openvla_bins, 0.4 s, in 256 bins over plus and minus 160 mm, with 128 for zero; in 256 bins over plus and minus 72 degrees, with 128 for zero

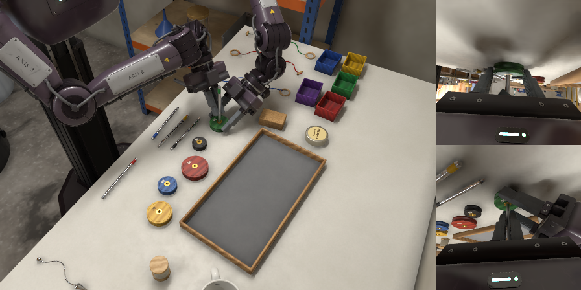R 1 -96 1011, 33 89 33, 82 -44 36, 7. L 5 -68 1037, -67 72 18, 55 64 -53, 54. Camera 1571, 0 -64 -77

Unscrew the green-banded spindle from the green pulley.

128 130 126 128 89 81 0 128 128 128 128 128 128 103
